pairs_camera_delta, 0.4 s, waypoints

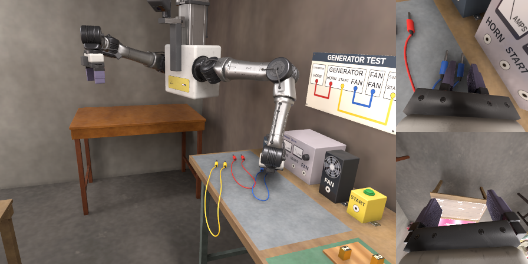R -428 -221 1134, -2 95 31, 61 26 -75, 94. L 317 144 1169, 24 31 92, 95 11 -28, 27. Base. Camera 527, 2 -95 -31

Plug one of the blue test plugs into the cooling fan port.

R: position x=+0 y=+0 z=+0 | L: position x=+0 y=+15 z=+8 rotation rx=+0.0 ry=-0.5 rz=-0.2 | base forward=+0 left=+0 turn_left=+0.0
